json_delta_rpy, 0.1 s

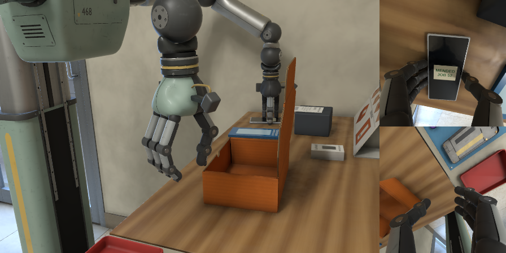R 440 -247 913, 0 0 -100, -54 -84 0, 48, tips 0 -34 145, 23 32 147, 0 32 147, -23 32 147. L 448 572 778, 0 2 -100, 15 -99 -2, 68, tips 0 48 144, 23 -39 146, 0 -38 147, -23 -38 147. Base. Camera 662 -759 1135, -37 89 -28, 93 37 -5

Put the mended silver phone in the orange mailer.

{"right": {"position": {"x": 0.1, "y": 0.6, "z": 0.1}}, "left": {"position": {"x": -4.4, "y": 0.1, "z": 16.2}, "rotation": {"roll": 0.0, "pitch": -0.1, "yaw": 0.7}, "grip": 0.42, "middle": {"middle_x": 0.0, "middle_y": 0.9, "middle_z": -0.3}, "ring": {"ring_x": 0.0, "ring_y": 0.9, "ring_z": -0.3}}}
